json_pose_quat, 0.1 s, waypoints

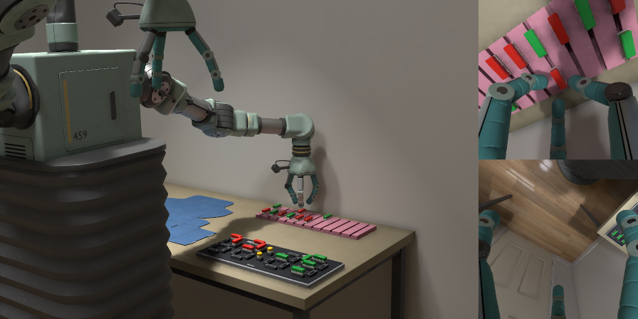R 382 -65 507, 0 0 -100, 0 100 0, 142, tips 0 -82 147, 71 41 147, -71 41 147. L 146 786 56, 0 -1 -100, -100 9 0, 30, tips 0 23 147, 20 -11 147, -20 -12 146. Base. Camera 1074 -831 590, -57 79 -21, 81 58 -3
{"right": {"position": [0.382, -0.065, 0.507], "rotation": [0.001, 0.000, -1.000, 0.001], "gripper": 0.142, "thumb": [0.000, -0.082, 0.147], "index": [0.071, 0.041, 0.147], "middle": [-0.071, 0.041, 0.147]}, "left": {"position": [0.146, 0.786, 0.056], "rotation": [0.003, 0.676, -0.737, 0.001], "gripper": 0.030, "thumb": [0.000, 0.023, 0.147], "index": [0.020, -0.011, 0.147], "middle": [-0.020, -0.012, 0.146]}, "base": [0.000, 0.000, 0.000]}

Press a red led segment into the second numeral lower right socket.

{"left": {"position": [0.149, 0.785, 0.032], "thumb": [0.000, 0.022, 0.147], "index": [0.020, -0.012, 0.147], "middle": [-0.021, -0.011, 0.146]}}
